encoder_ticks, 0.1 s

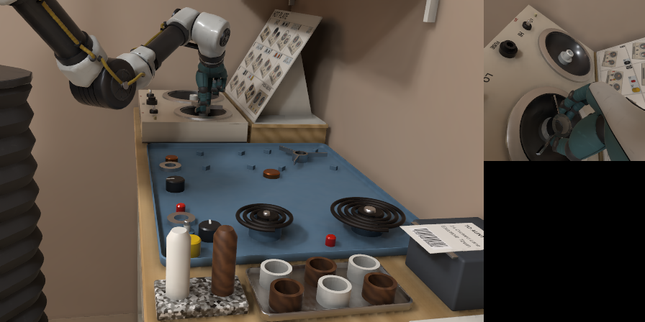R joints 38 3 78 20 -83 -25, 615 -201 83, -1 1 -100, 89 47 -1, 28, tips 16 24 124, 24 68 125, 6 67 125, -10 43 56, -22 42 51. Torso joints 423. Base. Camera -498 -858 369, 85 41 -32, 45 -89 6
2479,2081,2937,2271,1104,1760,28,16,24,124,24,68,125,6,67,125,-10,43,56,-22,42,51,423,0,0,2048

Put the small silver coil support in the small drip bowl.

2473,2081,2928,2272,1119,1755,13,18,39,121,23,59,124,6,61,123,-11,42,56,-22,42,51,423,0,0,2048
